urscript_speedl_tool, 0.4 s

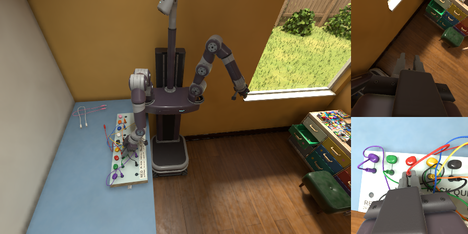R -284 958 615, -52 82 -23, -41 -1 91, 11. L 542 762 1016, 51 78 36, 59 -1 -81, 25. Base. Camera 1043, 3 70 71, 100 -5 0

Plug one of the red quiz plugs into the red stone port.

speedl(in_tool([-0.014, 0.000, 0.021, 0.00, 0.00, 0.00]), a=5) # right
rq_move(254) # right
speedl(in_tool([0.000, 0.000, 0.000, 0.00, 0.00, 0.00]), a=5) # left
rq_move(188) # left
set_base([0.000, 0.000, 0.000])
